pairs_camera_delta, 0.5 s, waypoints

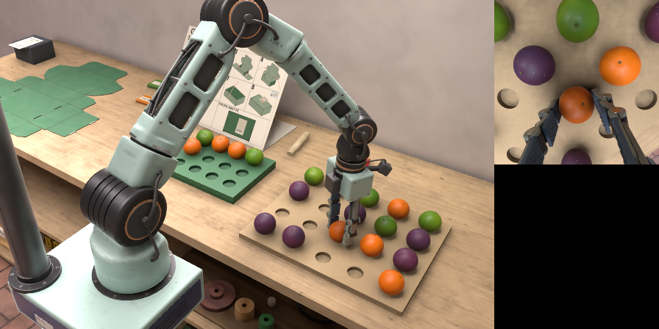R 220 151 1198, -1 82 57, 42 52 -74, 51. Base. Camera 842, 0 -83 -56

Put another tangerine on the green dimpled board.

position x=-5 y=-35 z=-17 rotation rx=-0.4 ry=-0.3 rz=-0.5 grip=-3
